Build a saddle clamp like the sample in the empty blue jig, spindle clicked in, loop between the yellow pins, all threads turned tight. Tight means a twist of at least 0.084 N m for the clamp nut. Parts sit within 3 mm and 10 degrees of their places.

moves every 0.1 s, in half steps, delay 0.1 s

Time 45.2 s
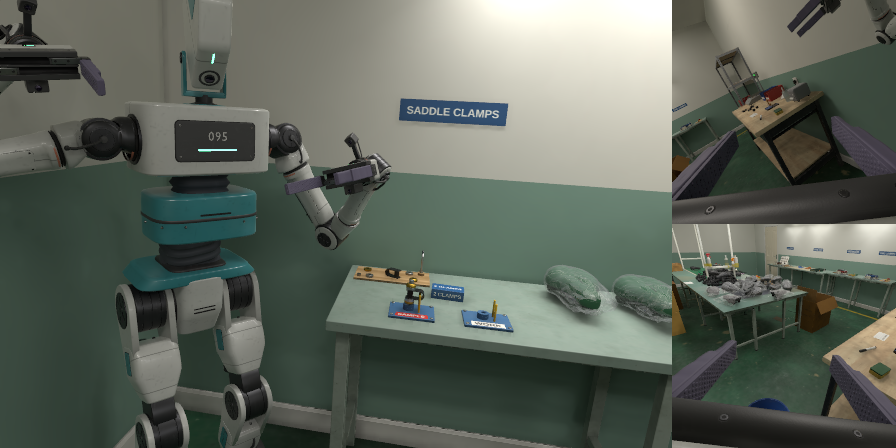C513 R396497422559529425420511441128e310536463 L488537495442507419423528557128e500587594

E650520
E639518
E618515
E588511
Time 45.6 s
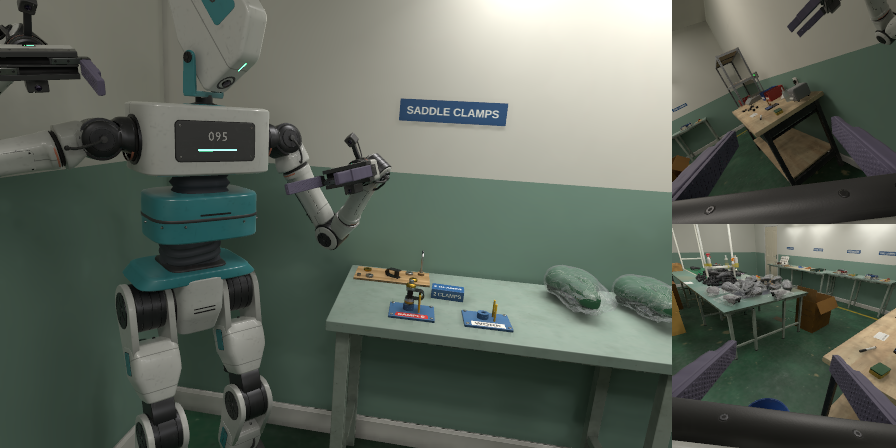C513 R396497422559529425420511441128e310536463 L488537495442507419423528557128e500587594

E553507
hold
hold
hold
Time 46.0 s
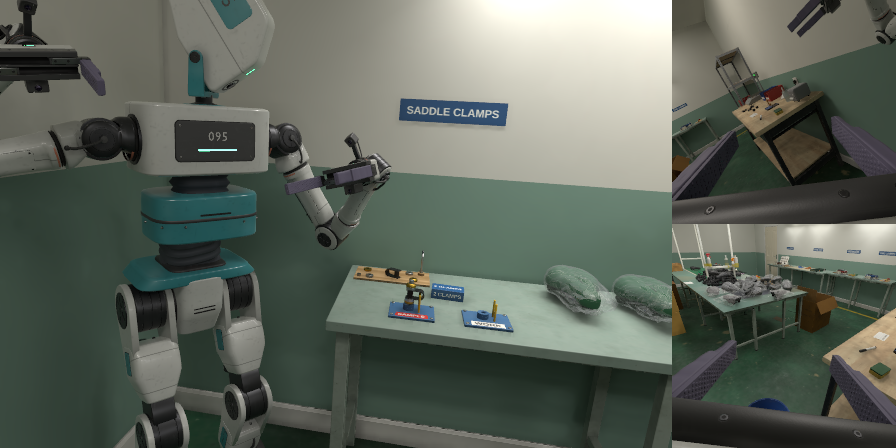C513 R396497422559529425420511441128e310536463 L488537495442507419423528557128e500587594

hold
hold
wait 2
B505500496
B516500488
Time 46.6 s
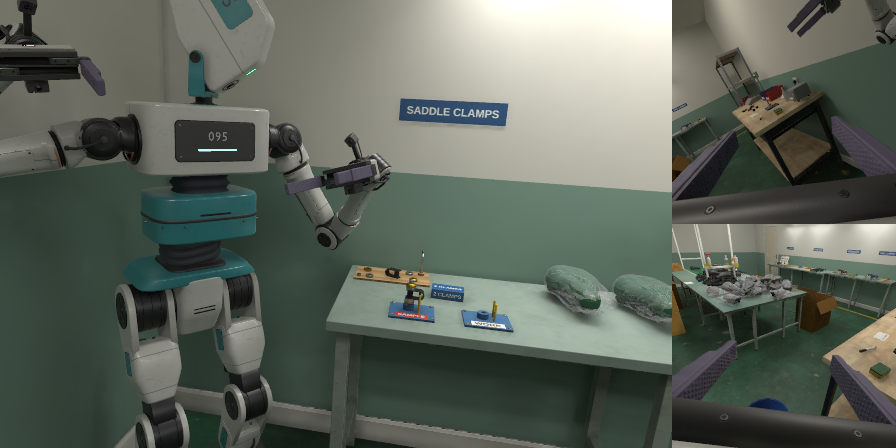C513 R395497421559529424419511442128e310536463 L488537493442507419423529558128e501587593

B529499479
B540499470
R499502496 B549499463
L500500498 B556498458
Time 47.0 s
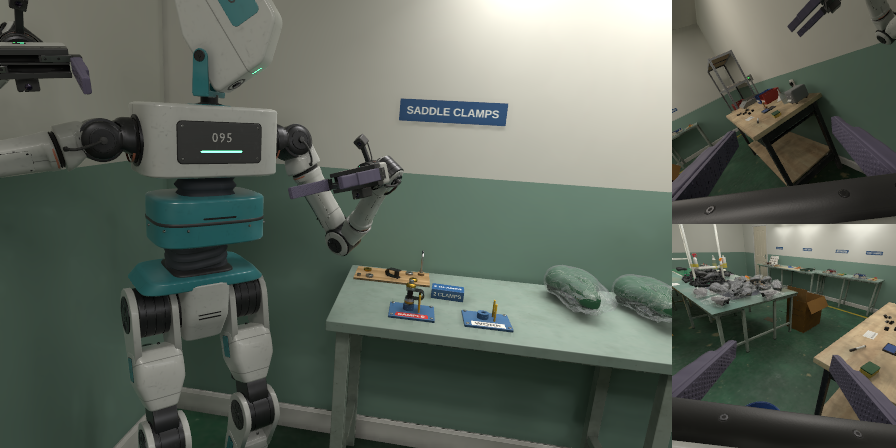C513 R393497410552529420415511449128e311536459 L491537474435507424428528564128e513587572

B561497454
B564497452
B564497452
B562497454
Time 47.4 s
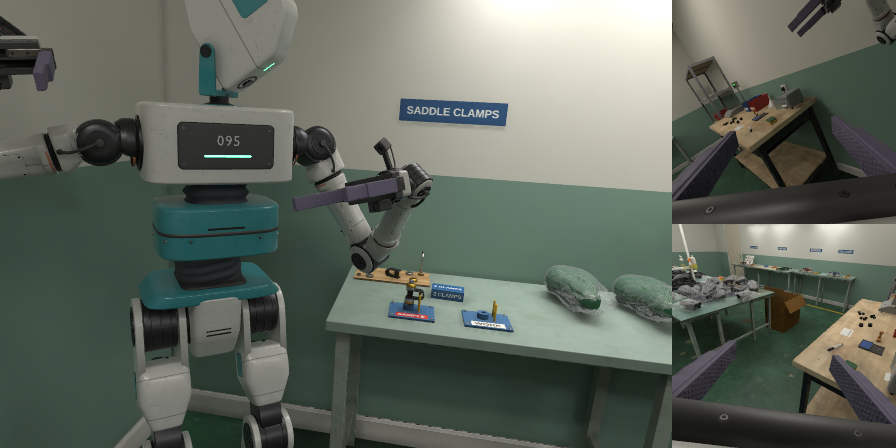C513 R388497390540529413409511461128e313536451 L494537440425507434438528573128e529587533

L498500501 B557498457
B550498462
B540499469
B530499477
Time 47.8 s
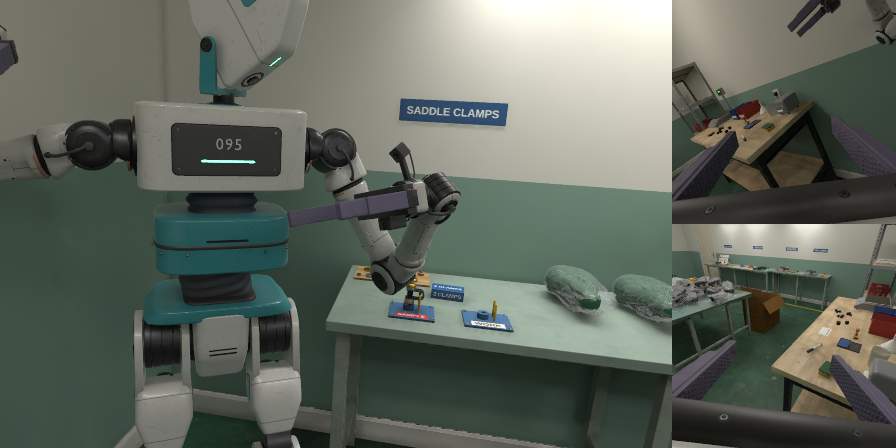C513 R381498375530529409405511472128e314536444 L492537412418507443447528580128e538587501

B518500486
R501498502 L502498504
B501500505
R500498504 B501500515
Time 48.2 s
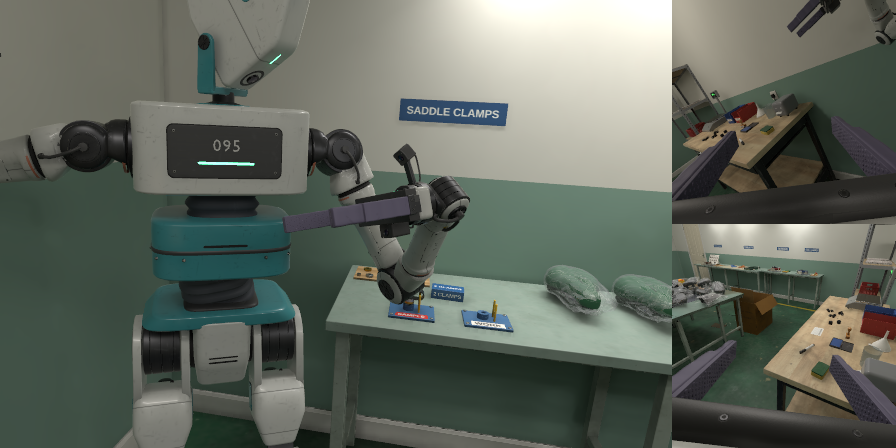C513 R380497372528529409404511474128e314536442 L491537407417507445449528581128e539587494

B503500524
R503502496 B505500532
L503500501 B507500541
R502500499 B507500549
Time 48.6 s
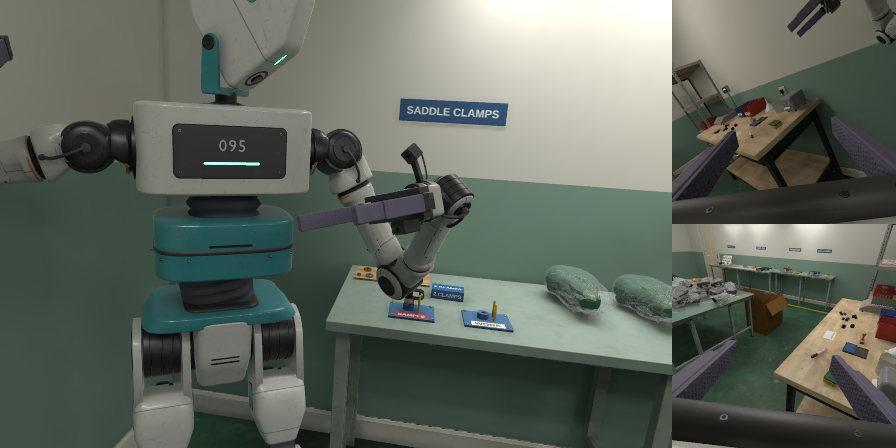C513 R393497365537529412407511465128e321536429 L500537411422507437441528576128e540587502

B508501556
B509501563
R502500501 B510501568
B510500573
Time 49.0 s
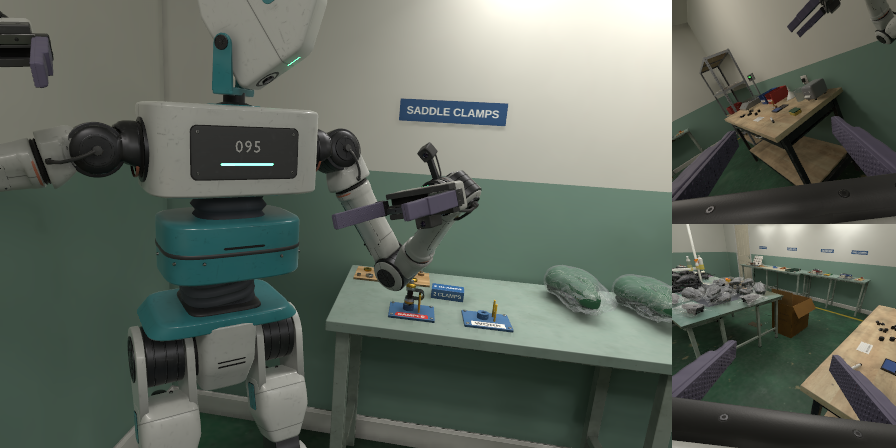C513 R425497354555529421416511446128e337536404 L520537422438507422426528561128e539587518

B511500576
R500500500 L500500502 B511501579
B511501581
B511501581
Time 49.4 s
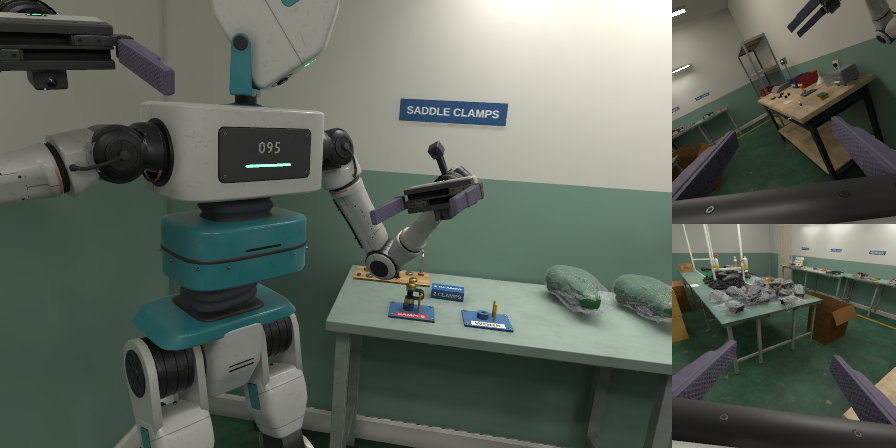C513 R462498350572529437432511428128e364536378 L538537439458507409414528542128e533587537

B511501580
B511501578
B511501575
B510500571
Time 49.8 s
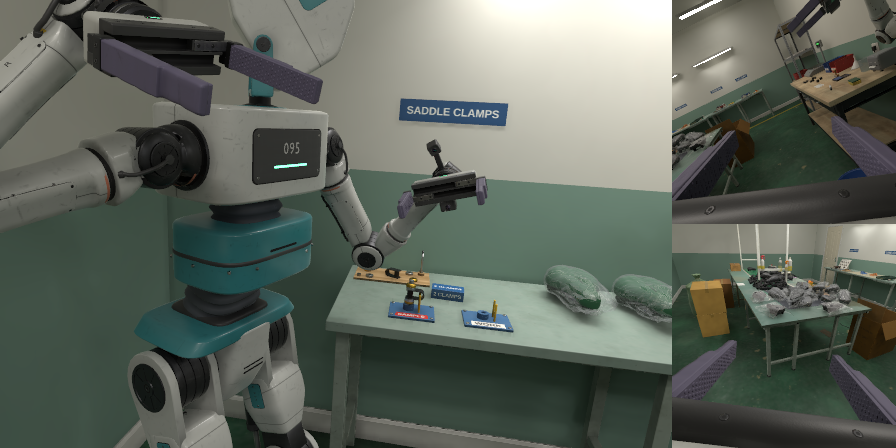C513 R498498355585529455451511414128e397536360 L551537460481507402406528520128e524587553

B509500567
B508500561
B508501554
L499500497 B507501546
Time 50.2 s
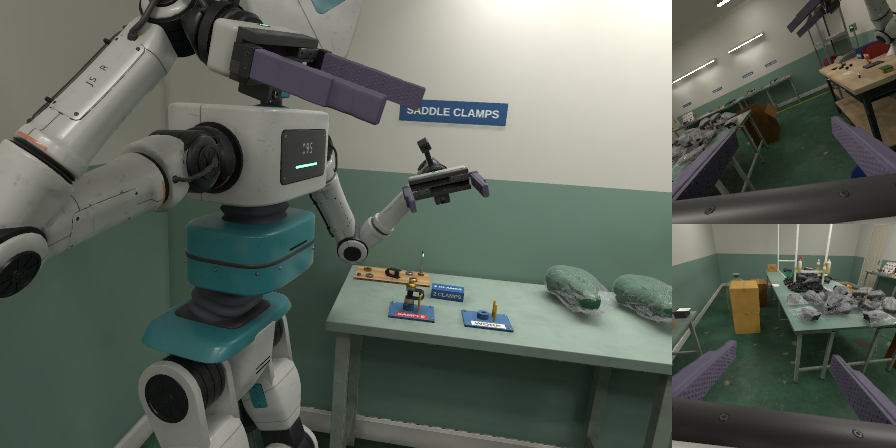C513 R524498365591529471467511406128e425536351 L558537477499507400404528503128e513587565

R498500499 B505500538
B504500530
R497498498 B503500521
B502500511
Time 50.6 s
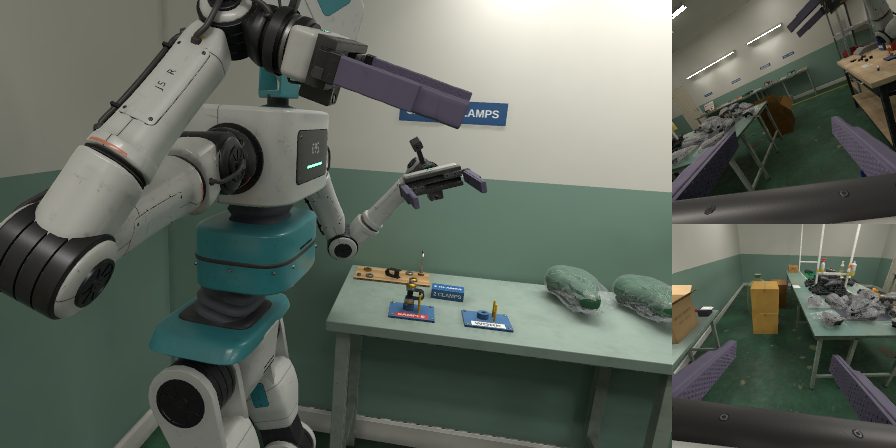C513 R535497370593529479475511404128e440536348 L560537485507507400404528496128e507587570

R498500499 L501500498
hold
hold
hold
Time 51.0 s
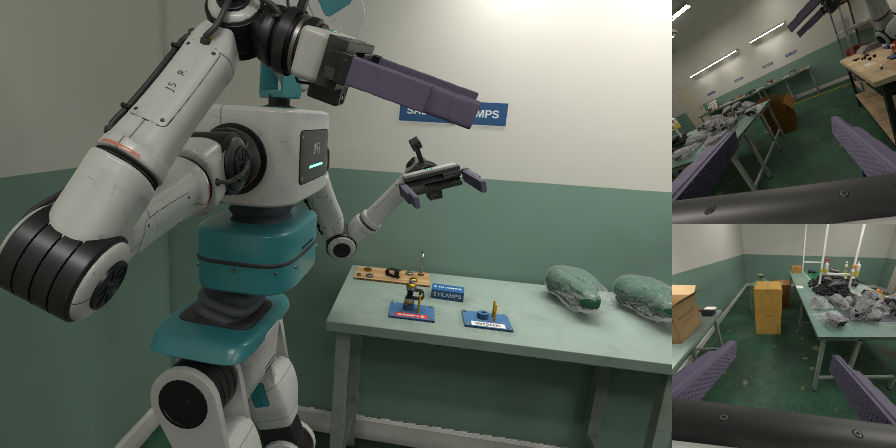C513 R535497370593529479475511404128e441536348 L560537484507507400404528496128e507587570

hold
hold
L501498520502494501497
L503500543505484503491
L506518571508474506500
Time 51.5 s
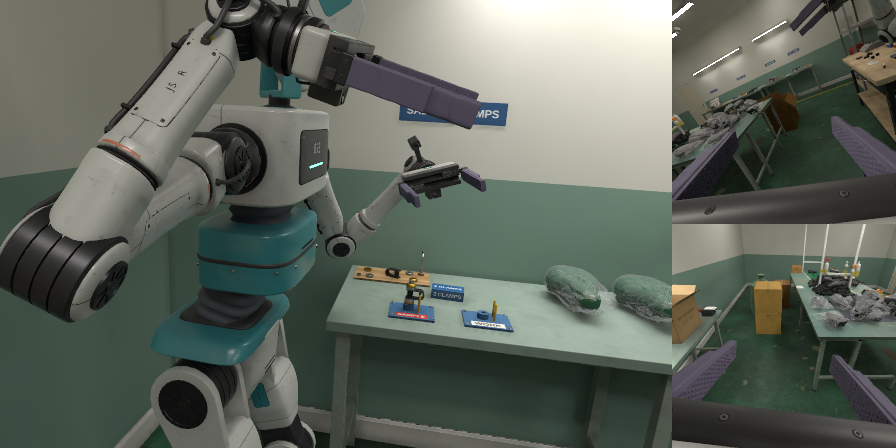C513 R535497370593529479475511404128e441536348 L560537489512509401404527491128e504587573

L507536594512468508486e421504539
L508548604513464509500e411506529
L510552605512464511494e408504518
L511552606509464511500e411502508
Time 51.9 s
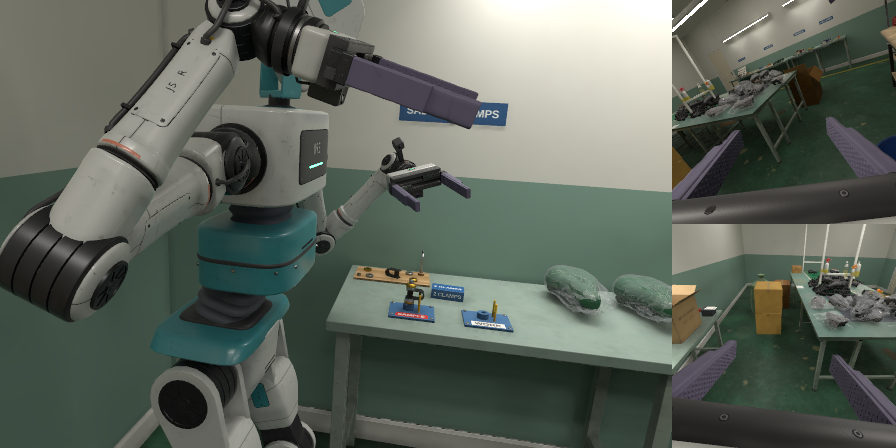C513 R535497370593529479475511404128e441536348 L562546511536519409408523468108e486588579

L511552606509462511494e416502500
L510554608511462512500e423502492
L510554608511462512494
L512554609508462513500
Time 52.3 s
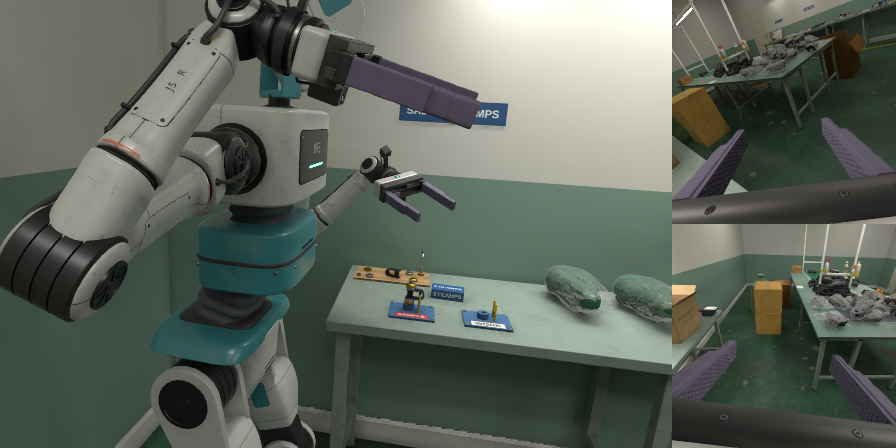C513 R535497370593529479475511404128e441536348 L564557534558529424419519445096e469588578

L512556609507462514494
L511556610507460514500
L511554610504460515494
L511552610504460515500
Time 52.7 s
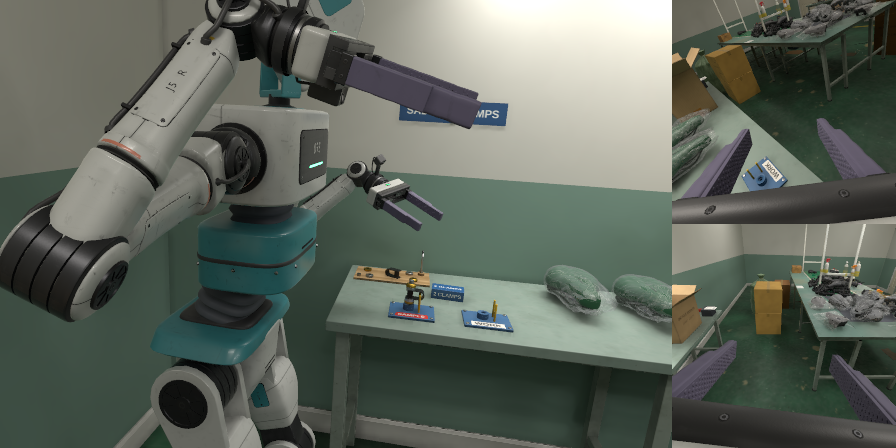C513 R535497370593529479475511404128e441536348 L566570561576540448439513422084e458587575

L512554609504460515495
L512554609502460516500
L509552609502460516494
L509552609502460516500
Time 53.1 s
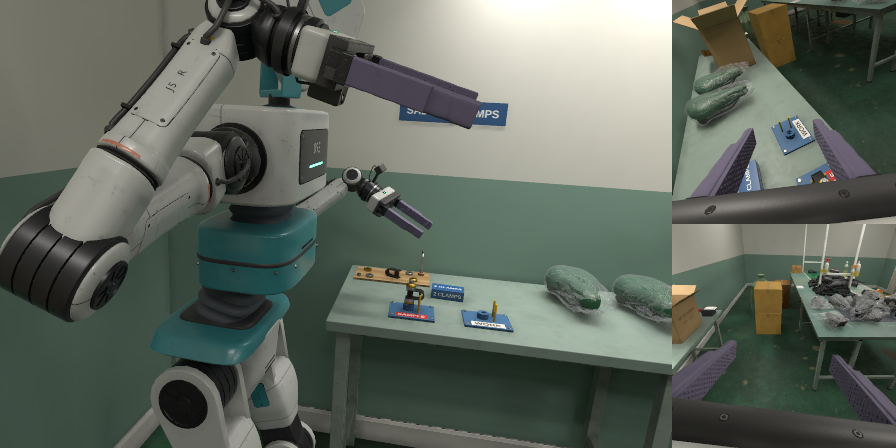C513 R535497370593529479475511404128e441536348 L569582585582550472464509407073e455586574

L509552609500460514494
L511552610500460514500
L509552609497460515494
L510550608497460515500
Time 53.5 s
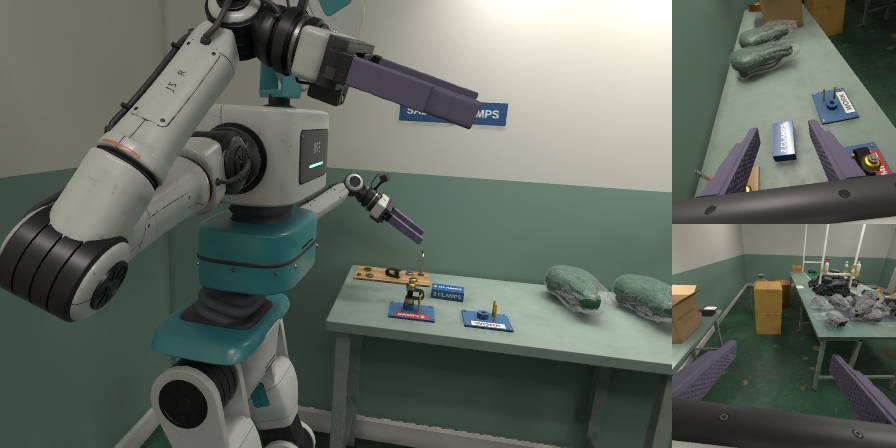C513 R535497370593529479475511404128e441536348 L570592606582557493488505401061e458586576

L510550608498460513495
L508550606496460514500
L508550604494462513496
L507544594495466511500
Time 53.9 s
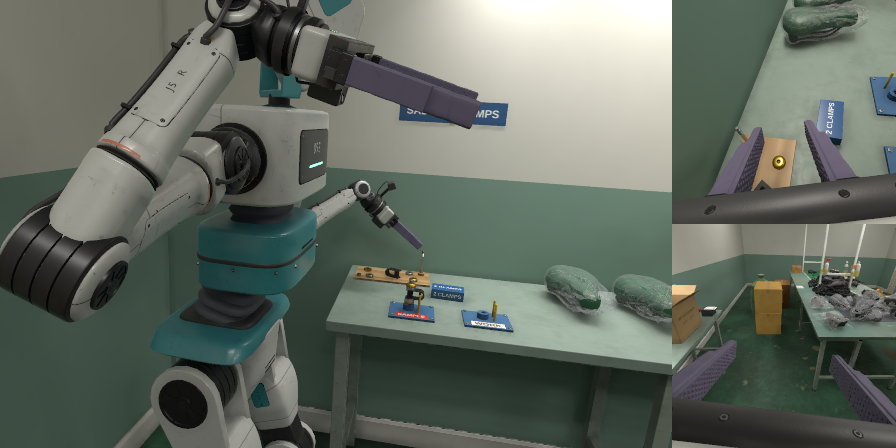C513 R535497370593529479475511404128e441536348 L572604632573566515520501402052e466587579

L506536581496470509500e559512498
L505526561498476506500e563516484
L505518539498484503500e553512482
L502510518498492503500e531506489
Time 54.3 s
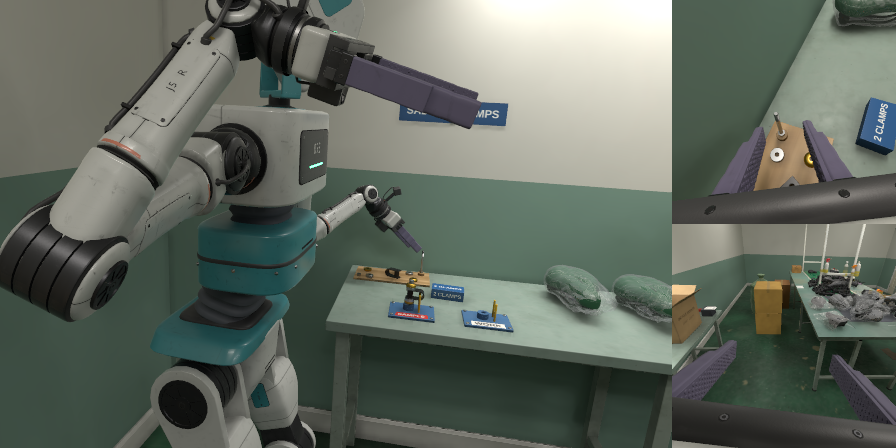C513 R535497370593529479475511404128e441536348 L573610644567570524534499406052e478589578

L499504504501498503497
L500498500502500501497
hold
L500500500500500500497
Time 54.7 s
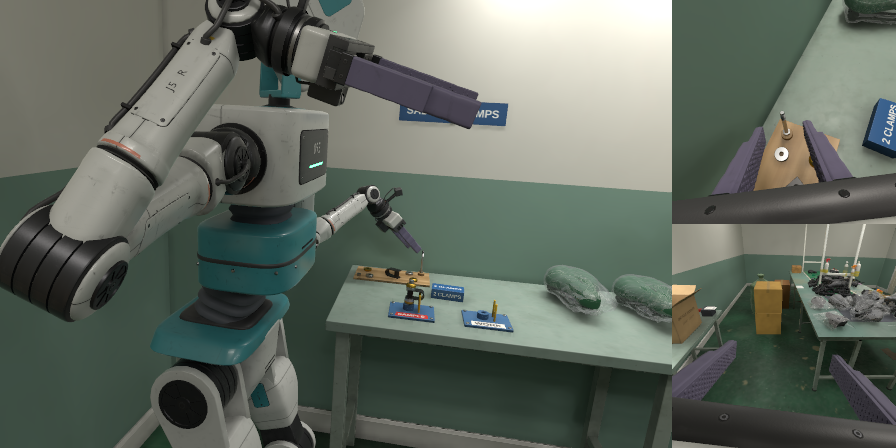C513 R535497370593529479475511404128e441536348 L573610644567570525535500406049e479589577

hold
hold
L514518504500500500488
L529536510500500500475
L541550515
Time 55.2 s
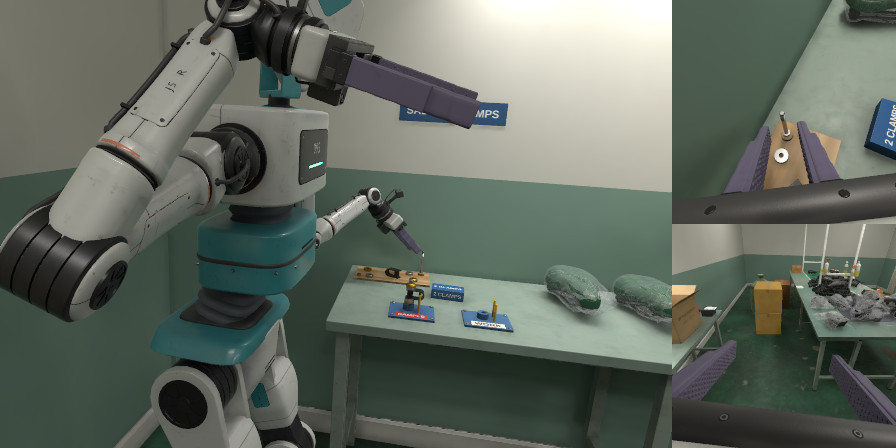C513 R535497370593529479475511404128e441536348 L577615645567570525535500406024e481589577

L541552518501500498496
L533540512
L522526507
L509512504
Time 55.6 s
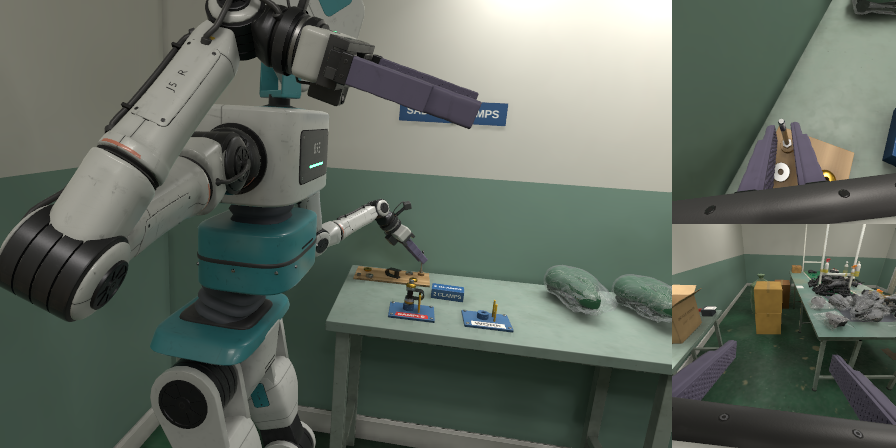C513 R535497370593529479475511404128e441536348 L584623648567570525534500406020e487589578

L503504502
hold
L500500500500500500480
hold
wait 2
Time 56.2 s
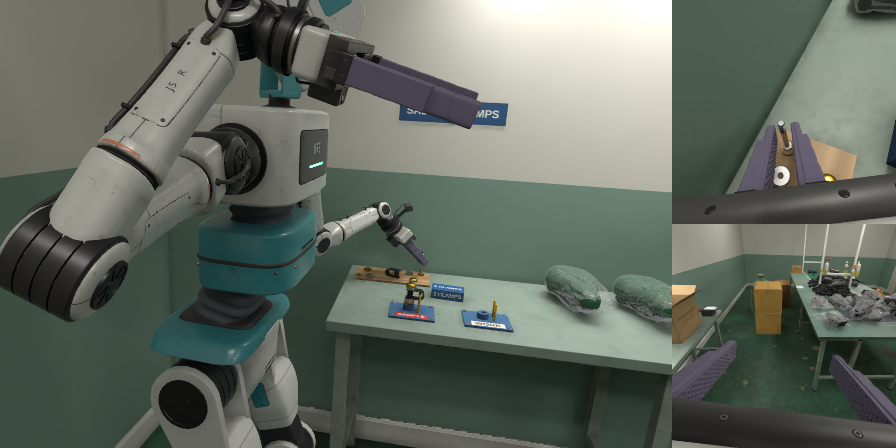C513 R535497370593529479475511404128e441536348 L584623648567570525534500406020e487588578

hold
hold
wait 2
L500482500
L500464500
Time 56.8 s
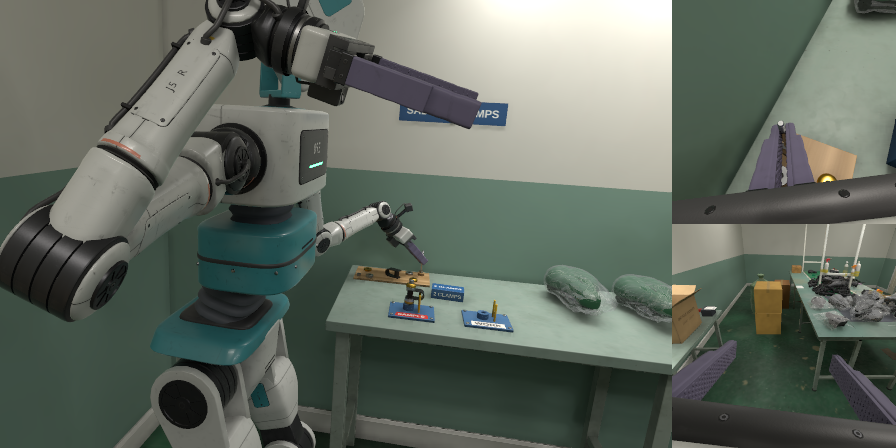C513 R535497370593529479475511404128e441536348 L584621648567570525534500406006e487588578

L500446500e498490518
L502440494500506500500
L512440464500516500500
L524448432500526500500
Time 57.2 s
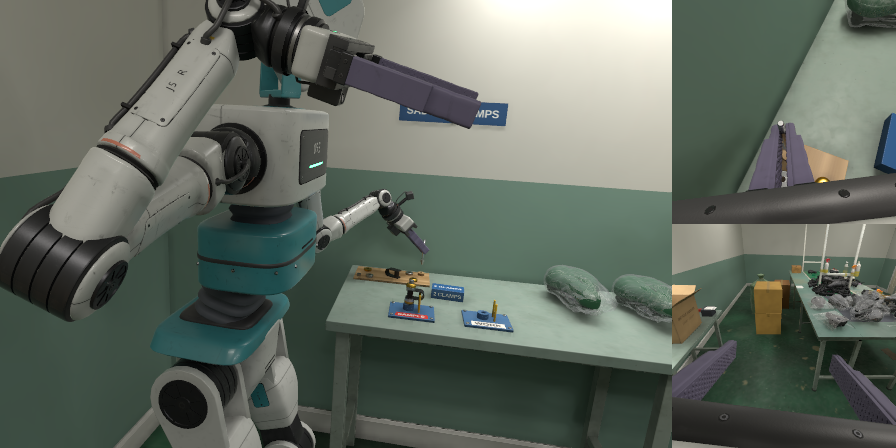C513 R535497370593529479475511404128e441536348 L585610645568570521530500404006e487586581

L532468408499532502500
L535486396498534499500e501502496
L536498392498536499500e500504493
L536502392498536499500e506504492
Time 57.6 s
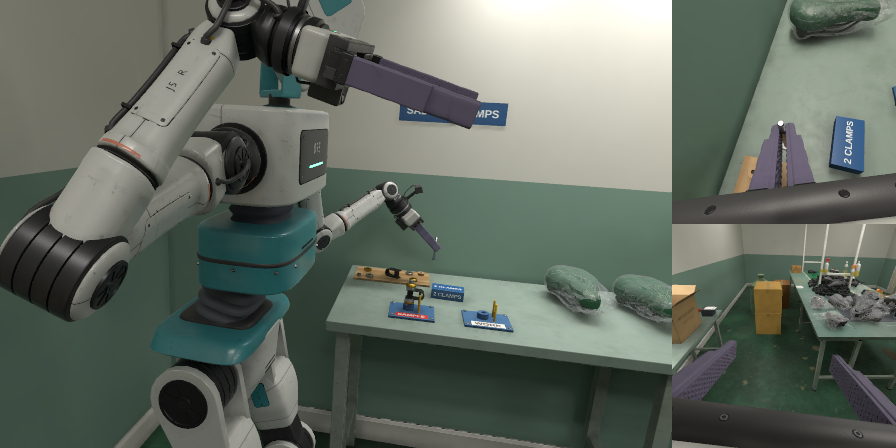C513 R535497370593529479475511404128e441536348 L593605620571570502502500400006e487587580

L537500390498536499500e513504492
L536498392500534500500e517502492
L536498392500534500500e521500494
L536500392500534500500
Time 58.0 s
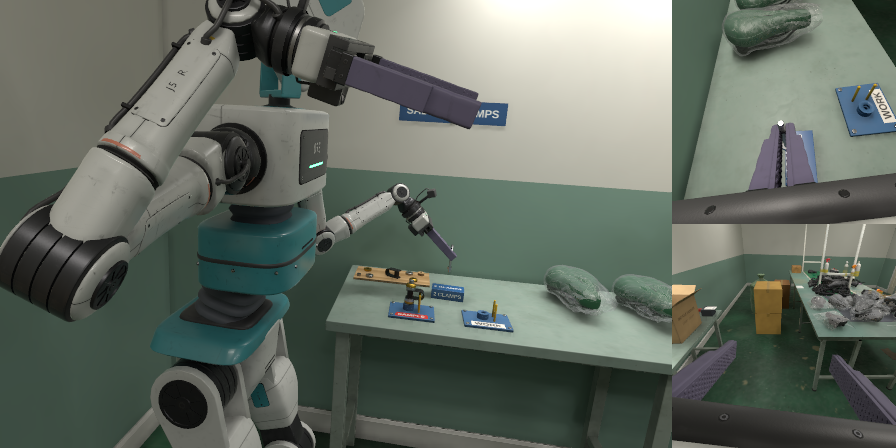C513 R535497370593529479475511404128e441536348 L600605599570570486479501402006e491587579

L535500393498534499500
L535500393498534499500
L534500395500534500500
L533500397500534500500
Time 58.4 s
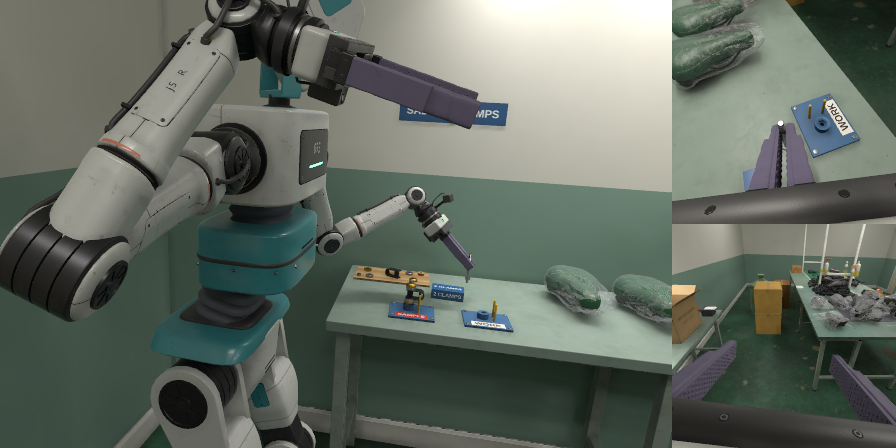C513 R535497370593529479475511404128e441536348 L608606576564570468455501411006e498587577

L529504406497532501500
L526508421498528499500
L517514449500518500500
L507518476500510500500
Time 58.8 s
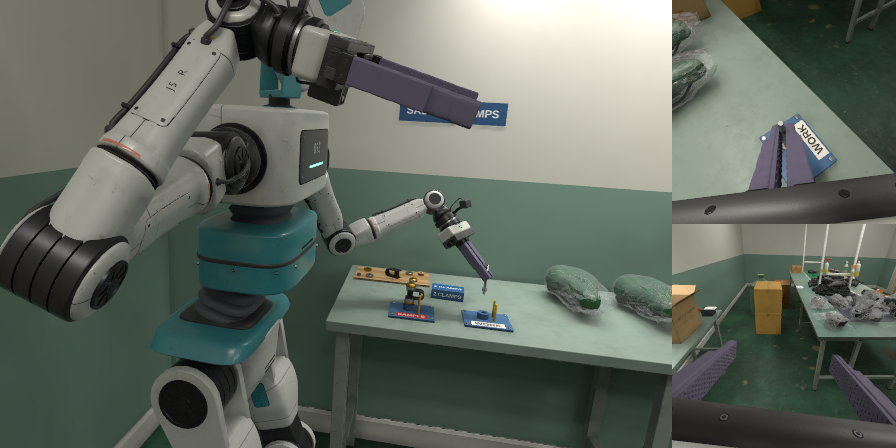C513 R535497370593529479475511404128e441536348 L613608559556570456438500421006e506585574

L501512491
hold
hold
L499500502
hold
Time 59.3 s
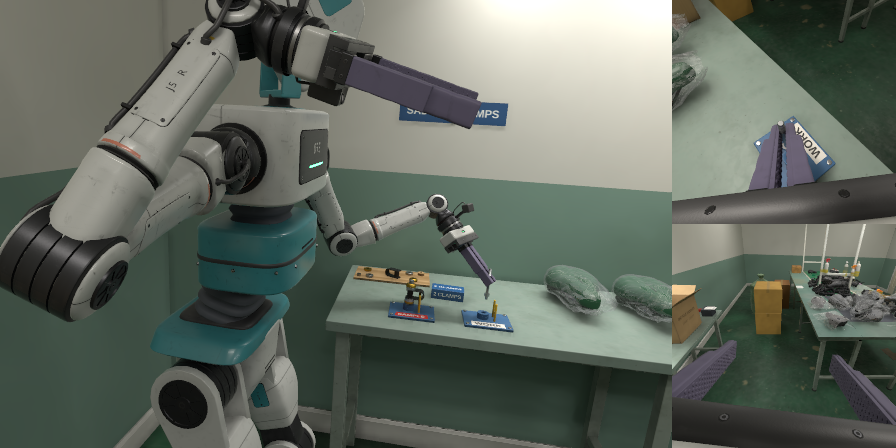C513 R535497370593529479475511404128e441536348 L613609558555570455437500423006e506586573

hold
L497516498
L494532498
L494538498
L498534499
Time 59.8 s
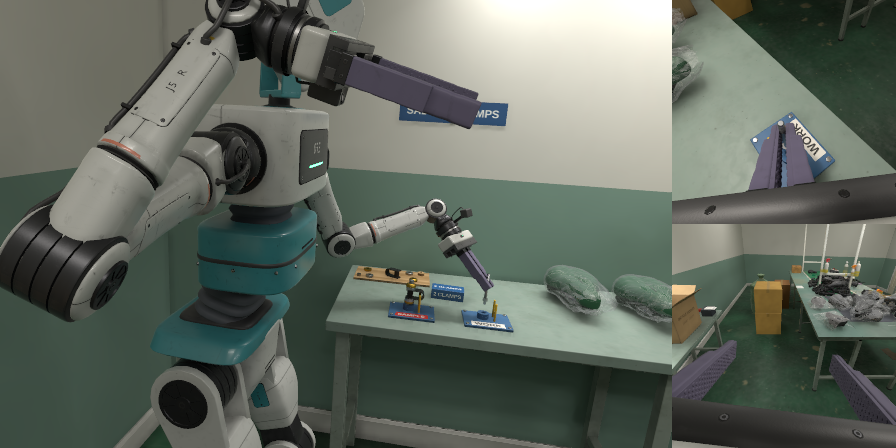C513 R535497370593529479475511404128e441536348 L612615558555570455437500423006e504587572

L500532500
L500526500
L498514499
hold
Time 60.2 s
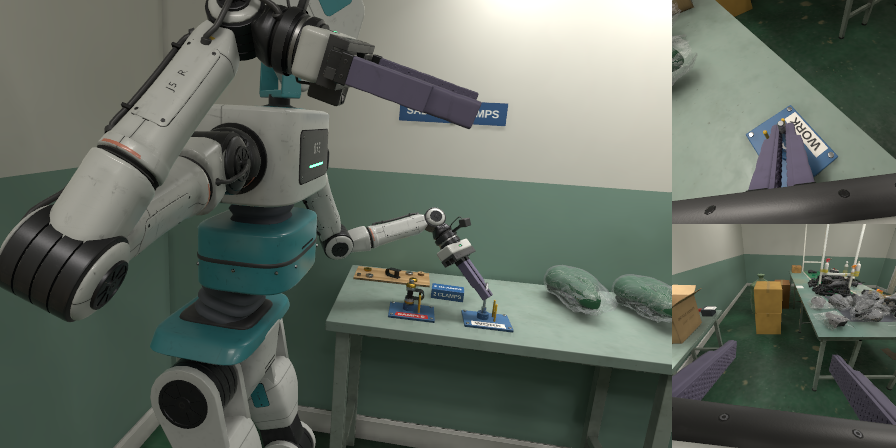C513 R535497370593529479475511404128e441536348 L612620558555570455437500423006e503588571

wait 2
L502500501
L502504501
L502508501
L500510500
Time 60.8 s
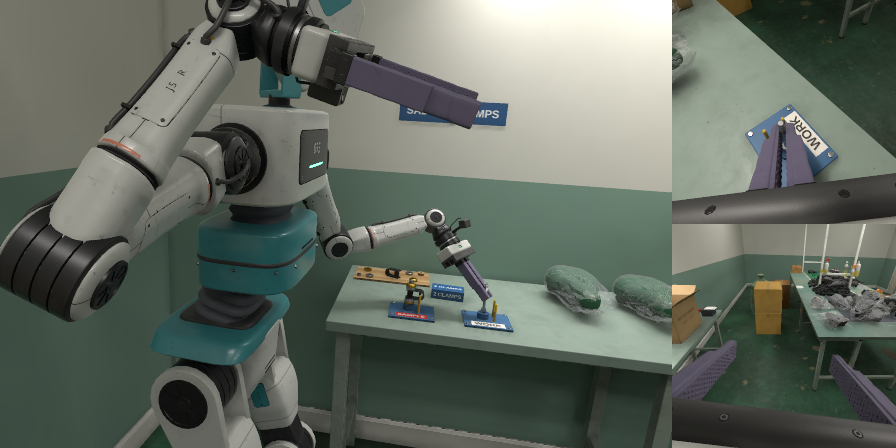C513 R535497370593529479475511404128e441536348 L612621558555570455437500423006e503588571

L500510500
L500512500
L500512500
L499510502
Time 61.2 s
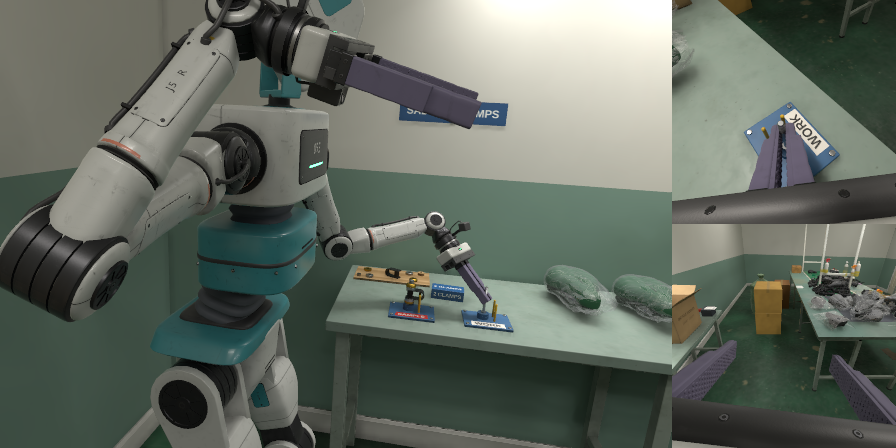C513 R535497370593529479475511404128e441536348 L612623558555570455437500423006e503588570

L499514502
L500520500
L500524500
L500530500
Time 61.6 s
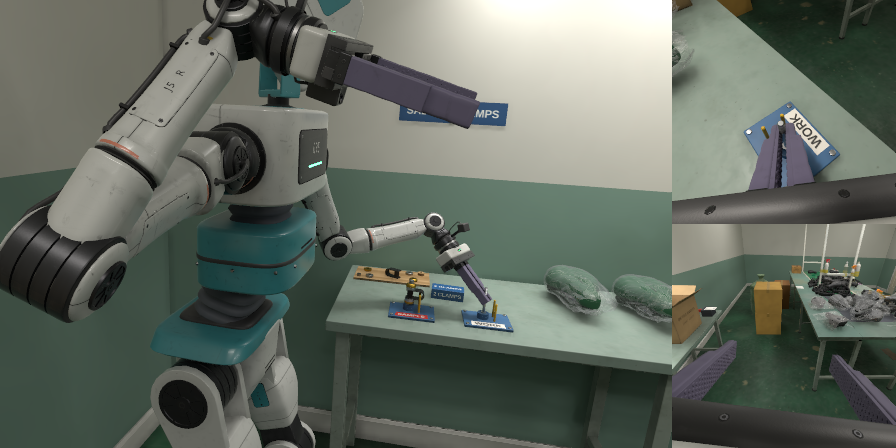C513 R534497370593529479475511404128e441536348 L612623558556569454437500423006e503588570

L500534500
L499538502
L502504501501500503500
hold
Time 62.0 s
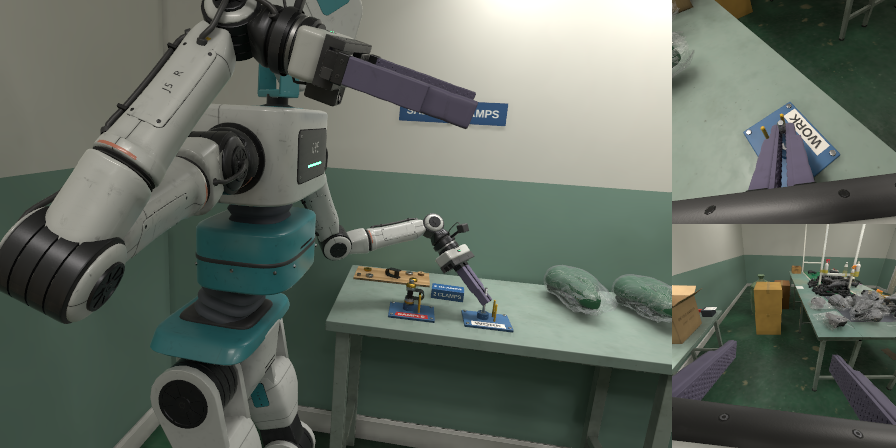C513 R534497370593529479475512404128e441536348 L612623558556568454436500423006e503588570

hold
hold
hold
hold
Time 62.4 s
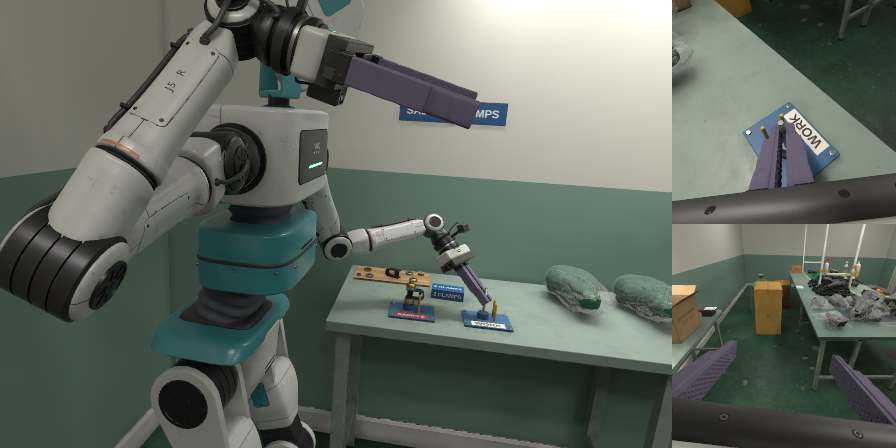C513 R535497370593529479475511404128e441536348 L612623558556569453436500423006e503588570

L499502502503500502500
L499500502
hold
L502498501
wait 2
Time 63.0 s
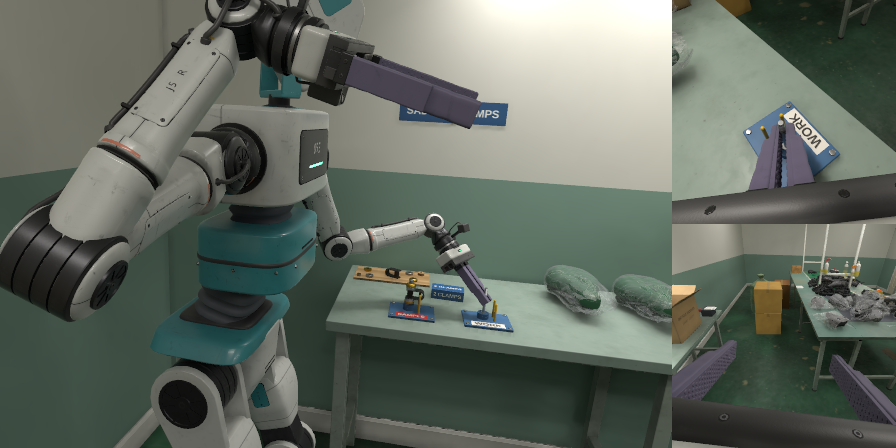C513 R535497370593529479475511404128e441536348 L612623558555569454436500423006e503588570

L502500501502500501516
L502504501
hold
L500504500
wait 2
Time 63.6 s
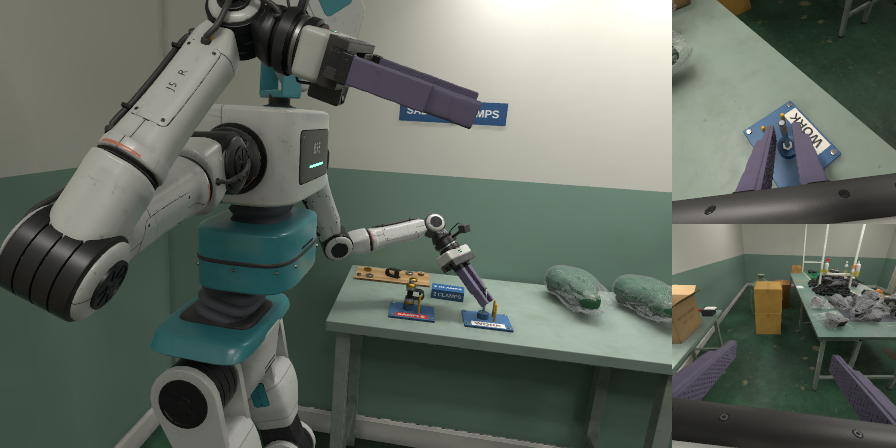C513 R535497370593529479475511404128e441536348 L612624558555570454436500423022e503588570

hold
hold
L484490513500498500500
L466482530500494500500
L448478549500486500500
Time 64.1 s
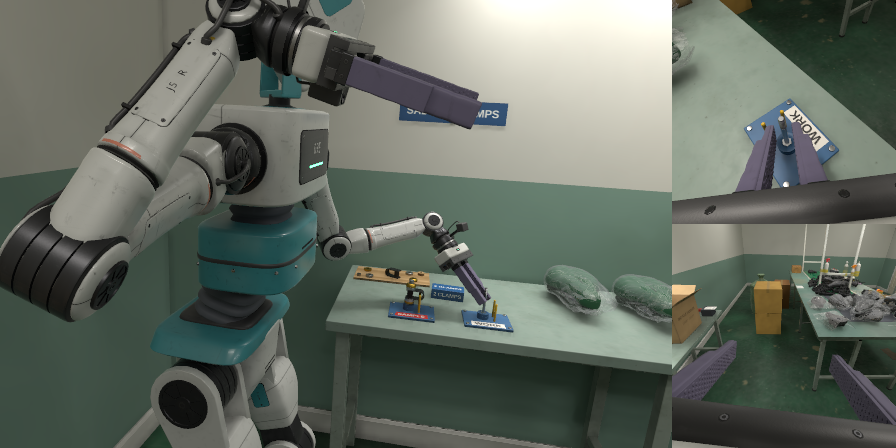C513 R535497370593529479475511404128e441536348 L609622561556570456438500422022e500589572

L437482566501480503503
L432490577501476503500
L434498581499472502505
L435504584500468500500
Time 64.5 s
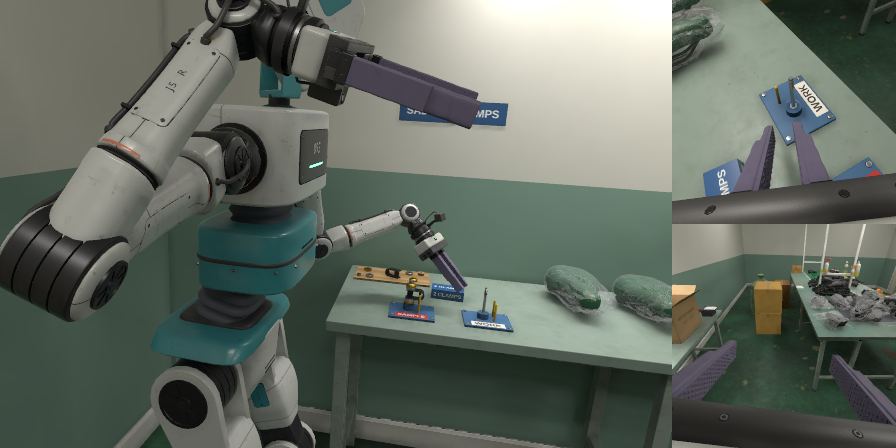C513 R535497370593529479475511404128e441536348 L595619577562571466453500412027e485591574

L436508585502466501500
L436508585501466503500
L435508587501468503504
L434508586501468503500
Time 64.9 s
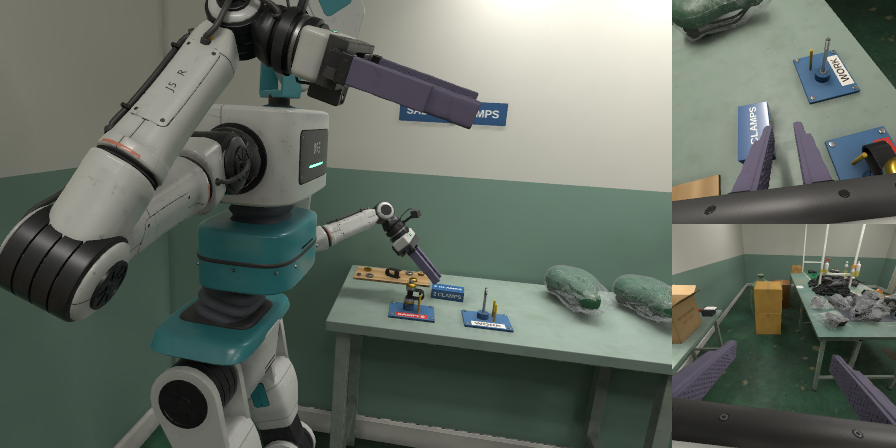C513 R535497370593529479475511404128e441536348 L578621598568572485479500402031e472592571

L434508586501466503500
L435508587501466503500e457496488
L435508587502466501504
L432508587502466501500
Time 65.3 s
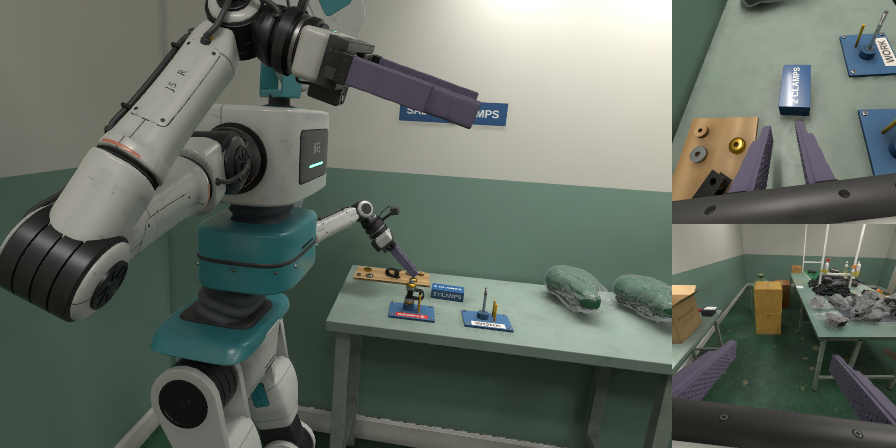C513 R535497370593529479475511404128e441536348 L566622615569572501502500400035e463591568

L432508587501466503500
L432508587499466502500
L432508587499466502504
L432508587501466503500
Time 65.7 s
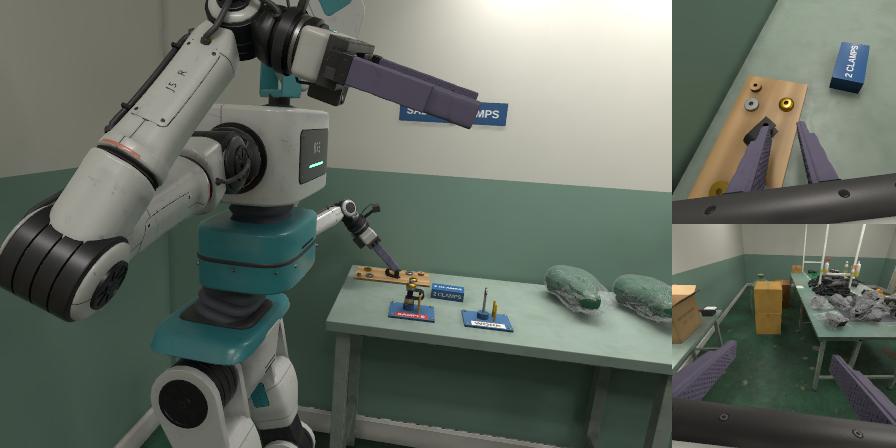C513 R535497370593529479475511404128e441536348 L549624636565573520530499405039e459591566

L435510584501466503500e491496503
L441516574501468503500
L452518562502474501500
L473522537500482500500
